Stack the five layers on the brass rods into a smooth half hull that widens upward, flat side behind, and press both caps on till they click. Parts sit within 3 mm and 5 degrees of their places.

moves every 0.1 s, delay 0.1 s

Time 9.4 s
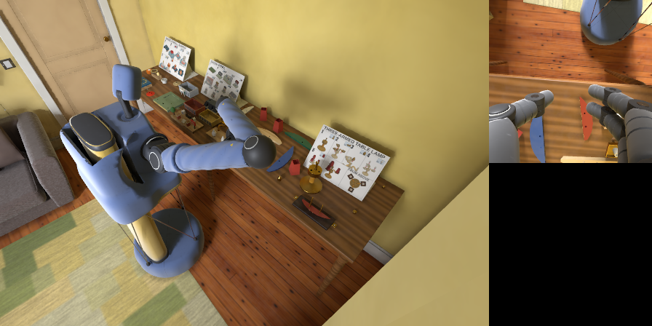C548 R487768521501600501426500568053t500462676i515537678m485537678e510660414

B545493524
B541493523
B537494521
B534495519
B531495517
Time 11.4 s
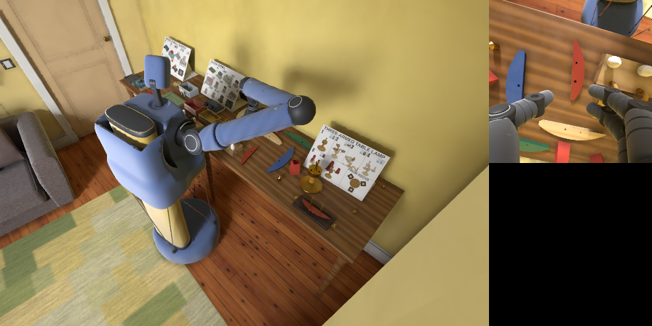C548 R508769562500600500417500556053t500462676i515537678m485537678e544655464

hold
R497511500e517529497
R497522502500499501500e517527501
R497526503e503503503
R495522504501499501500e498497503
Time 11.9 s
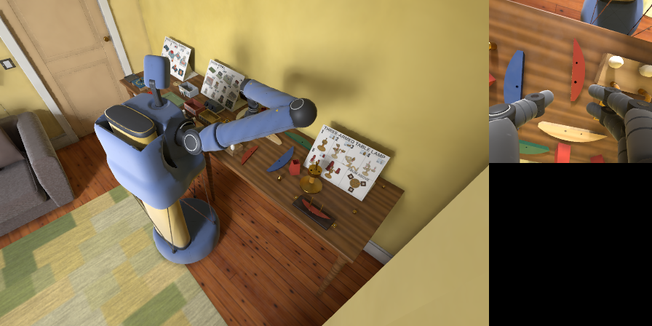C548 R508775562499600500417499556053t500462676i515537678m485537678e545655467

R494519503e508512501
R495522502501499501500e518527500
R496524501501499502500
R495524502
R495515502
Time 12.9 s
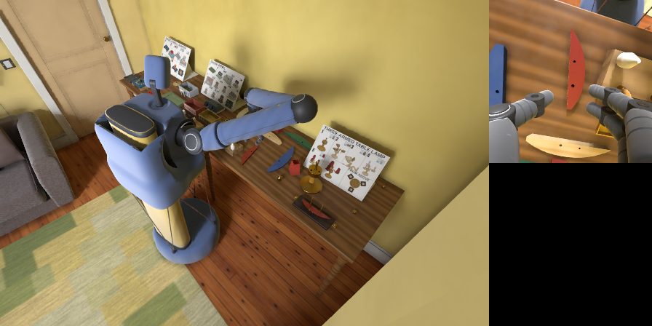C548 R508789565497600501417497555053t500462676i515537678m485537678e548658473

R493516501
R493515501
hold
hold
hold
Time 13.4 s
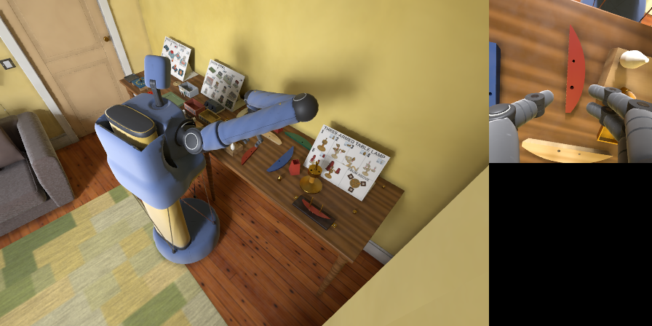C548 R507794566497600501417497555053t500462676i515537678m485537678e550660477

hold
hold
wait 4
Re509516491
Re510515492
Re510514494
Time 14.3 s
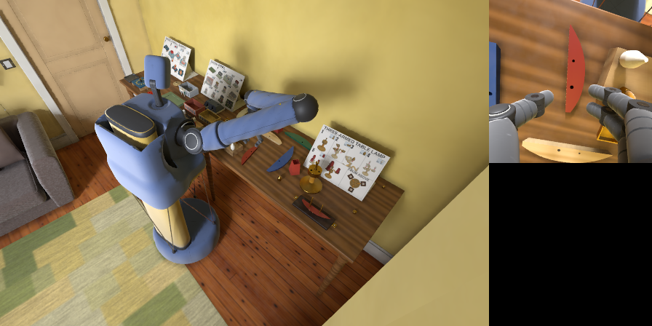C548 R507794566497600502417497555053t500462676i515537678m485537678e550660477

R494502498e510513494
Re511512495
Re512511495
Re512510495
Re512510495
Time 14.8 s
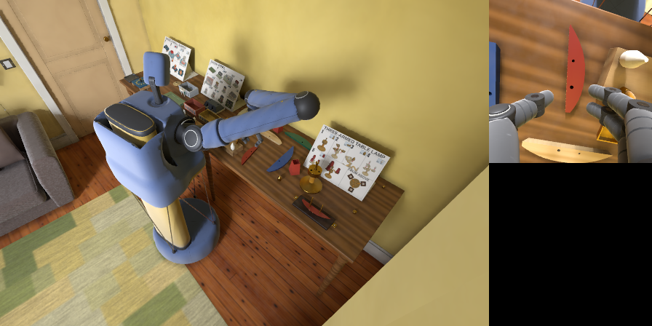C548 R507794566497600502417497555053t500462676i515537678m485537678e553658480

Re513510496
Re513510496
Re513510495
Re512510495
Re512509495
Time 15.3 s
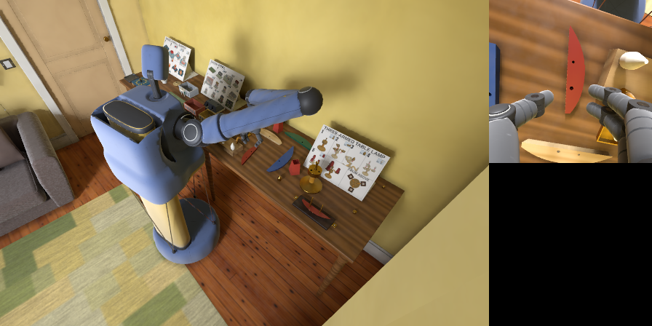C548 R507794565497600501417497555053t500462676i515537678m485537678e556655484

Re512509494
Re511509494
Re511509493
Re510508493
Re510508493
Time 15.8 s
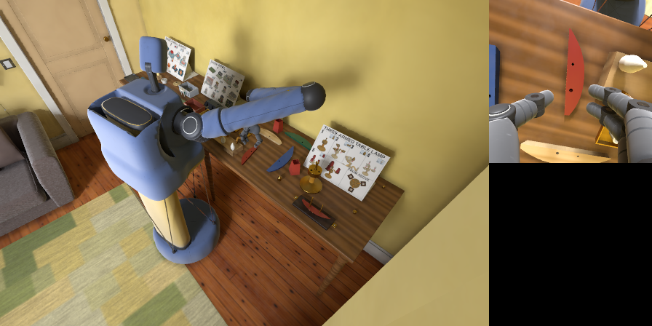C548 R506794565497600501416497555053t500462676i515537678m485537678e559652489

Re510508492
Re509508492
Re509508491
Re508507491
Re508507490
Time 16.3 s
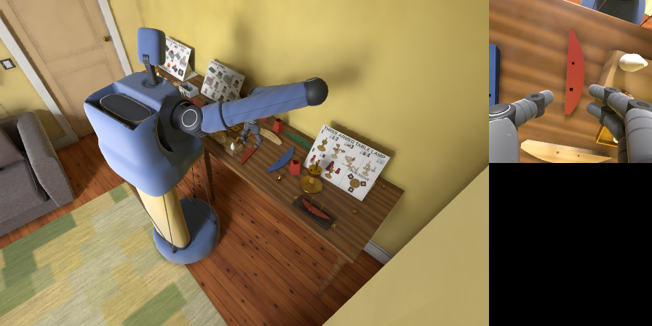C548 R506794565497600501416497555053t500462676i515537678m485537678e562649493

Re508507490
Re508507490
Re508506491
Re507505491
Re507505490
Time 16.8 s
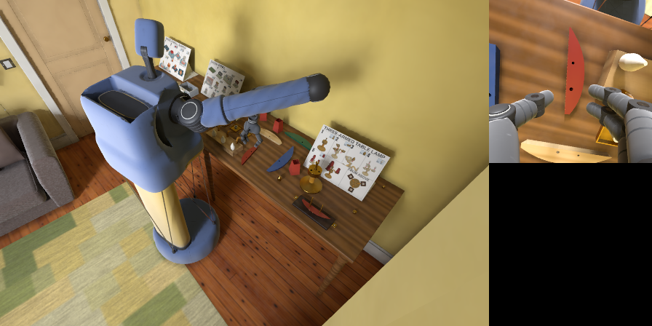C548 R506794565497600501416497555053t500462676i515537678m485537678e564646497

Re507505490
Re507504490
Re506503491
Re506504490
Re506503490
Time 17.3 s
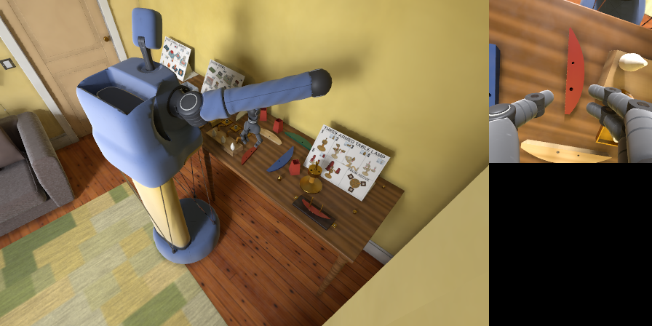C548 R507795565497600501416497555053t500462676i515537678m485537678e566644502

Re506502490
Re505501491
Re505501490
Re505501490
R497499500e504501488
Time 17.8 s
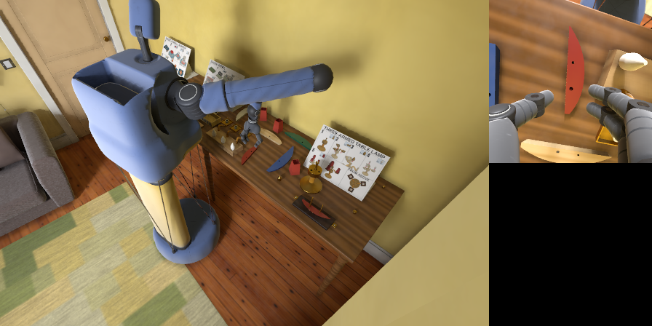C548 R506794565497600501416497555053t500462676i515537678m485537678e567640506

Re503502487
Re503503486
Re503503486
R497500500500500500500e503503486
Re503504485
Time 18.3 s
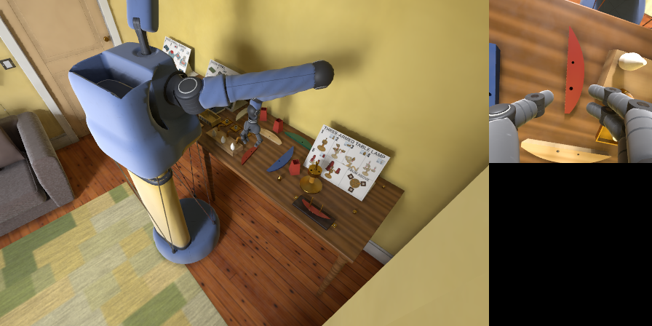C548 R506794565497600501416497555053t500462676i515537678m485537678e568639508

hold
hold
hold
hold
R495511502500500500500e503521486
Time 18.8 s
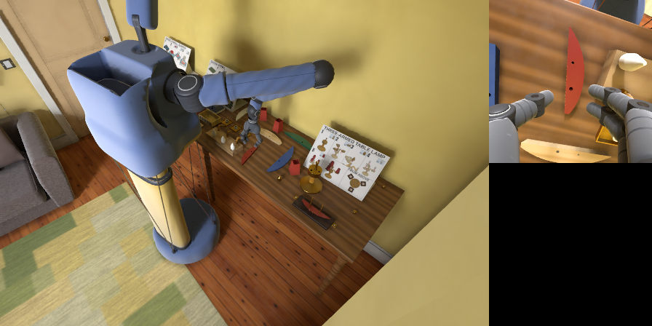C548 R506794565497600502416496555053t500462676i515537678m485537678e568638508

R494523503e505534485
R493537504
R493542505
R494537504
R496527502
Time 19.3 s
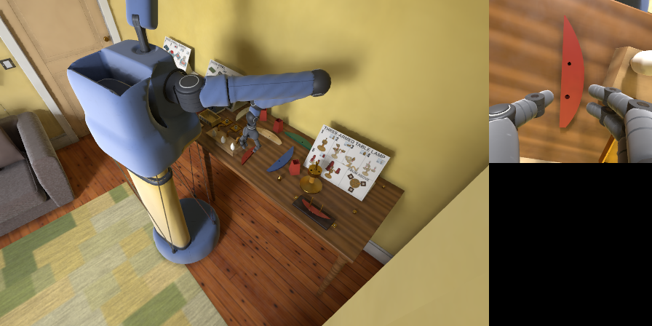C548 R504811567497600501416497555053t500462676i515537678m485537678e569654514

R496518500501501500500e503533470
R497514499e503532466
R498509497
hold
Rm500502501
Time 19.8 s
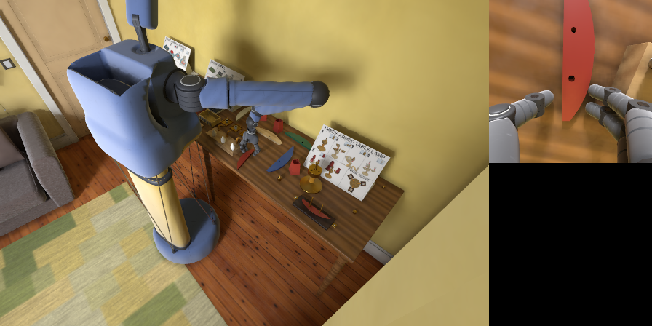C548 R504817566496600502417496555052t500462676i515537678m485536678e569664509

hold
R497499501m500503501
R497490501e501504479
R497481500m500504500e501505470
R497476500e501505466
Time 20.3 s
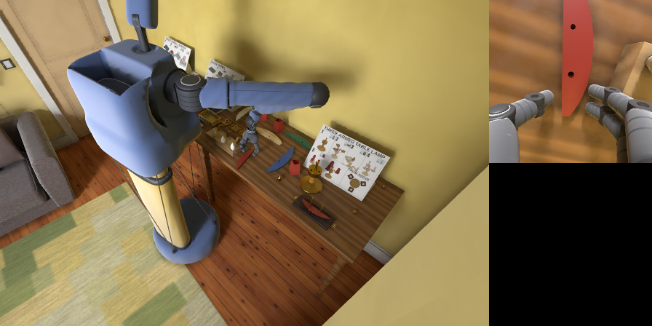C548 R504813567496600502417496555053t500462676i515537678m485537678e570664505

R497478500500500499500m500500499e501505468
R497486501m500499500e501504476
hold
hold
hold
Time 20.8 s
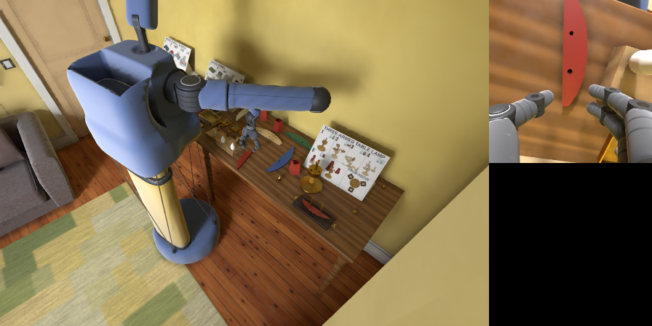C548 R504807567497600503417496555053t500462676i515537678m485538678e570665500

hold
hold
R497500500
R496500500
hold
hold
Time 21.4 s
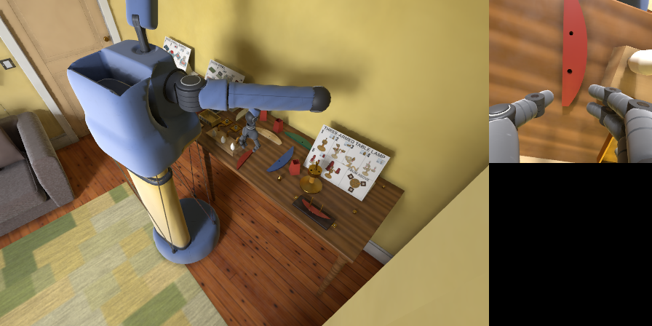C548 R504807567497600502417496555053t500462676i515537678m485537678e570665501

hold
Rt500514500i500516500m500515500
hold
Rt500511500i500512500
hold
hold
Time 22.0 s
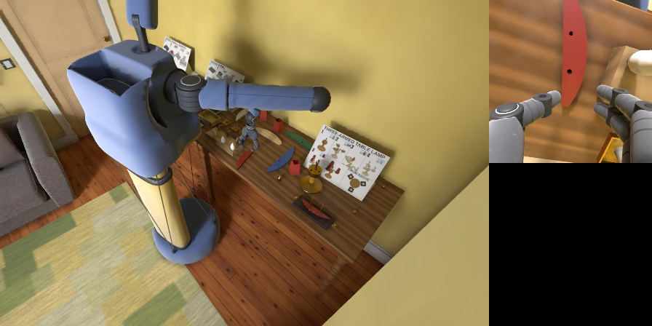C548 R504807567497600502417496555054t500475676i515551678m485551678e570665501

hold
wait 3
R494495493e500507473
R490490484e498511462
R485492472500499500500e497514451
R482499465e495517448
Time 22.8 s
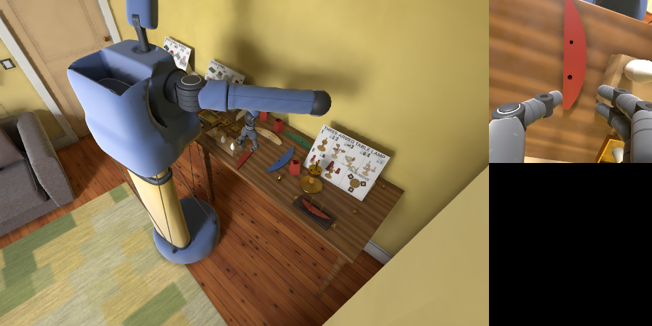C548 R501804561497600503416496555054t500476676i515552678m485552678e569668492

R485515471500499500500e493522458
R491527484499499500500
R495528494
R496521499
R497515500
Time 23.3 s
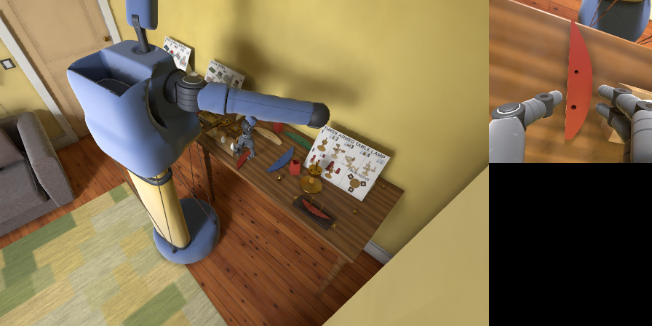C548 R498814552496600502416496553054t500476676i515552678m485552678e568677486

R497512499
R498508499
hold
hold
R497501501t500499501
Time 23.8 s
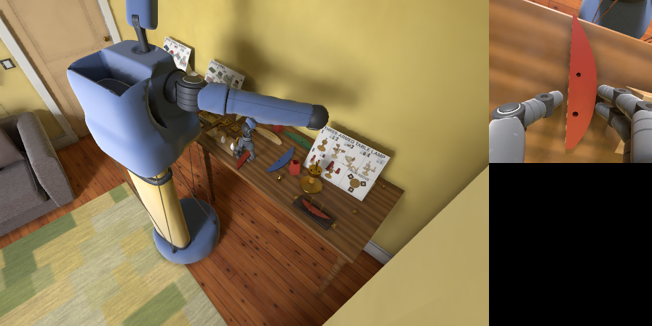C548 R498818552497600502416496553053t500476676i515552678m485552678e568679486

Ri500491500m500490500
Rt500515500
Rt500512502m500492500
Rt500511502
Rt500515499i500495500m500496499
Rt500517496i500491500m500493499
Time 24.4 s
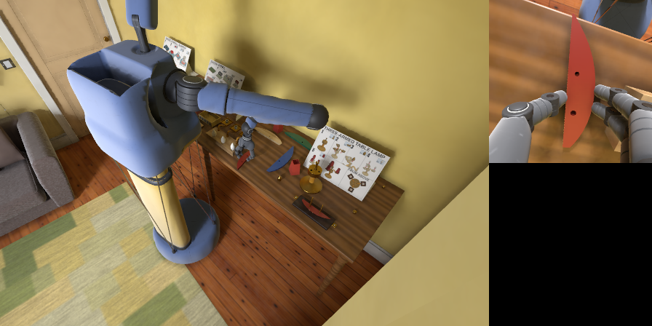C548 R498817552497600502416497553040t500484680i515546678m485546679e568679486

Rt500517492i500488499m500490498
Rt500512492i500483499m500486498
Rt500505493i500479497m500482497
Rt500503493i500478496m500478496
hold
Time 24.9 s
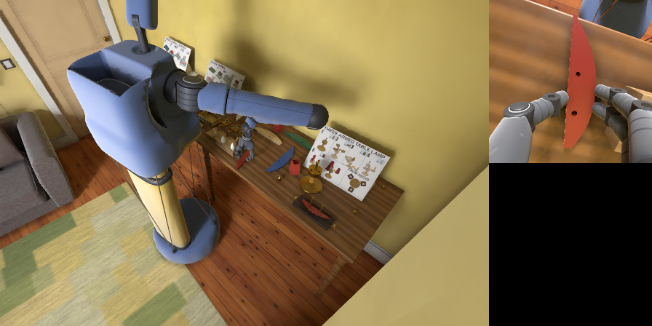C548 R498817552497600502416496553038t500483677i515544678m485543678e568679487

hold
hold
R497499500
R497497500
R497494500
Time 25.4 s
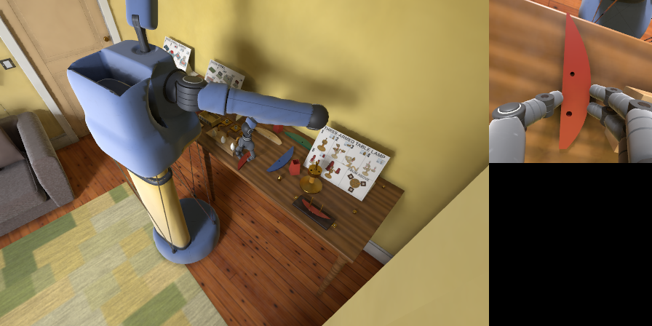C548 R498817552496600502416496553038t500477676i515538677m485537677e568679486

R497491500
R497488500
R497486500
R497486500
R498488501e500490484
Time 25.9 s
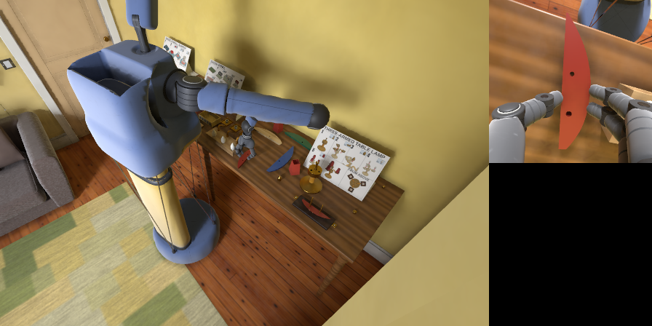C548 R498812552496600502416496553038t500477676i515538677m485537677e568676484

R498493501e500492485
hold
hold
hold
R503498491500498499500
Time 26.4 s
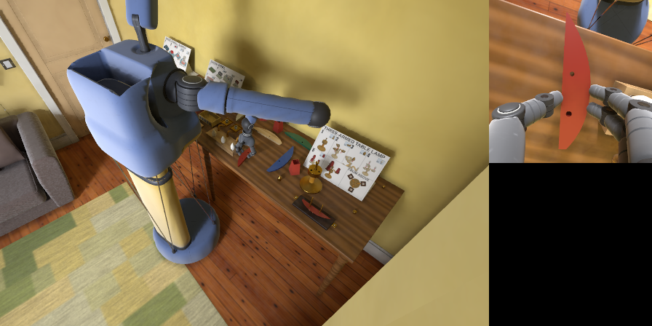C548 R498809552496600502416496553038t500477676i515538677m485537677e568674485

R511496481500496499500
R520493468500492500500
R527490460499489500500
R532489455499486499500
R533489455500484499500
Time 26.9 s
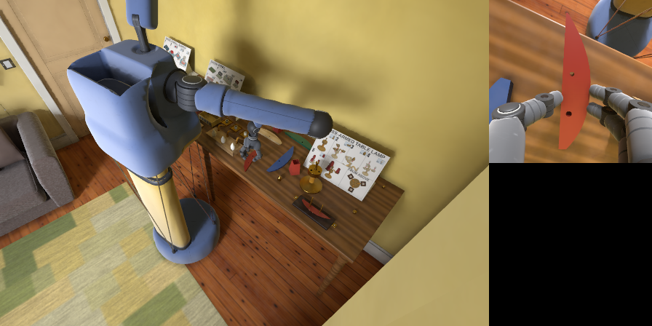C548 R510805536497600502408496539038t500477676i515538677m485537677e562669454

R533489454500483499500
R532489454499482499500
R531489455499480499500
R531490457499479499500e464494446
R531490457499479499500e464499453
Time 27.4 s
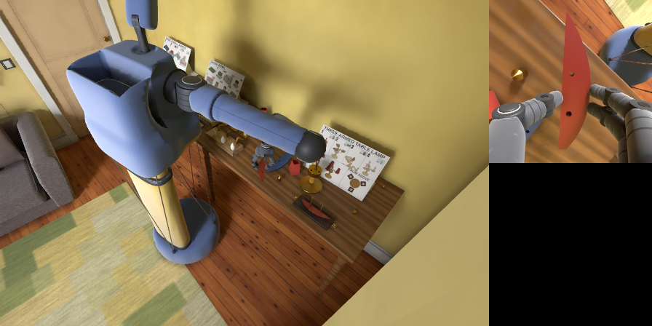C548 R528799512497600500400497506038t500477676i515537677m485537677e543663416

R532490457499479499500
R531489456499479499500
R531489456499479499500
R531489457499479499500e475499477
R532489457499479499500e479498482
